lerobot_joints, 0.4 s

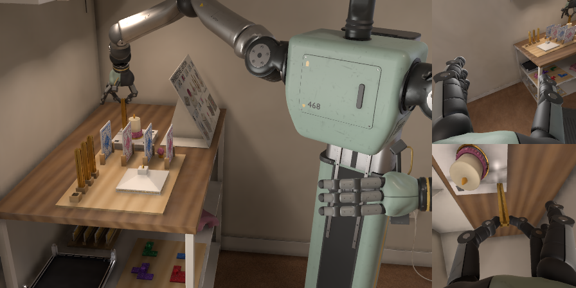R joints 22 118 -78 68 -52 21 113, 46 -896 971, -24 -27 -93, 59 -81 8, 9, tips 0 -14 143, 23 78 145, 0 13 145, -23 78 145. L joints -4 56 15 134 -49 21 136, 442 142 1118, 34 -92 -17, -90 -27 -35, 126, tips 0 76 145, 23 -74 147, 0 -74 147, -23 -74 147. Torso joints 726. Base. Camera 1161 422 1536, -73 -56 -40, -62 79 2
{"right_j1.pos": 22.2, "right_j2.pos": 117.6, "right_j3.pos": -77.8, "right_j4.pos": 67.7, "right_j5.pos": -51.9, "right_j6.pos": 21.4, "right_j7.pos": 113.2, "right_grip.pos": 7, "right_thumb_x.pos": 0.0, "right_thumb_y.pos": -13.7, "right_thumb_z.pos": 143.3, "right_index_x.pos": 23.0, "right_index_y.pos": 77.7, "right_index_z.pos": 145.5, "right_middle_x.pos": 0.0, "right_middle_y.pos": 12.8, "right_middle_z.pos": 145.2, "right_ring_x.pos": -23.0, "right_ring_y.pos": 78.2, "right_ring_z.pos": 145.1, "left_j1.pos": -3.8, "left_j2.pos": 56.2, "left_j3.pos": 14.6, "left_j4.pos": 134.3, "left_j5.pos": -49.3, "left_j6.pos": 21.5, "left_j7.pos": 136.2, "left_grip.pos": 100, "left_thumb_x.pos": 0.0, "left_thumb_y.pos": 75.8, "left_thumb_z.pos": 144.9, "left_index_x.pos": 23.0, "left_index_y.pos": -74.1, "left_index_z.pos": 146.5, "left_middle_x.pos": 0.0, "left_middle_y.pos": -74.1, "left_middle_z.pos": 146.5, "left_ring_x.pos": -23.0, "left_ring_y.pos": -74.1, "left_ring_z.pos": 146.5, "t1.pos": 726.4, "forward.pos": 0.0, "left.pos": 0.0, "turn_left.pos": 0.0}

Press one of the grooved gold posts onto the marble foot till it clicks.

{"right_j1.pos": 22.7, "right_j2.pos": 116.7, "right_j3.pos": -78.7, "right_j4.pos": 67.6, "right_j5.pos": -51.2, "right_j6.pos": 21.0, "right_j7.pos": 113.6, "right_grip.pos": 0, "right_thumb_x.pos": 0.0, "right_thumb_y.pos": 11.9, "right_thumb_z.pos": 129.2, "right_index_x.pos": 23.0, "right_index_y.pos": 77.6, "right_index_z.pos": 145.5, "right_middle_x.pos": 0.0, "right_middle_y.pos": -26.3, "right_middle_z.pos": 119.5, "right_ring_x.pos": -23.0, "right_ring_y.pos": 78.4, "right_ring_z.pos": 144.8, "left_j1.pos": -3.6, "left_j2.pos": 56.3, "left_j3.pos": 14.4, "left_j4.pos": 134.4, "left_j5.pos": -49.3, "left_j6.pos": 21.3, "left_j7.pos": 136.3, "left_grip.pos": 100, "left_thumb_x.pos": 0.0, "left_thumb_y.pos": 75.8, "left_thumb_z.pos": 144.9, "left_index_x.pos": 23.0, "left_index_y.pos": -74.1, "left_index_z.pos": 146.5, "left_middle_x.pos": 0.0, "left_middle_y.pos": -74.1, "left_middle_z.pos": 146.5, "left_ring_x.pos": -23.0, "left_ring_y.pos": -74.1, "left_ring_z.pos": 146.5, "t1.pos": 726.3, "forward.pos": 0.1, "left.pos": 0.0, "turn_left.pos": 0.0}
